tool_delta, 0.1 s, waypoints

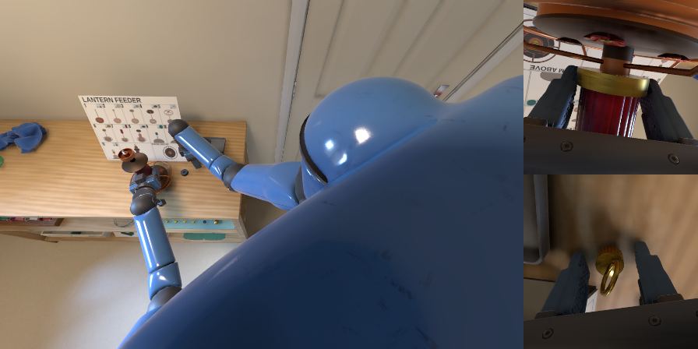R -322 719 496, 0 100 0, 32 0 -95, 48. L -502 655 391, -44 38 81, -88 0 -48, 65. Base. Camera 1584, 0 86 51, 100 0 0

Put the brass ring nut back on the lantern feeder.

R500500500500500500467 L499500500501500500489 B499500500
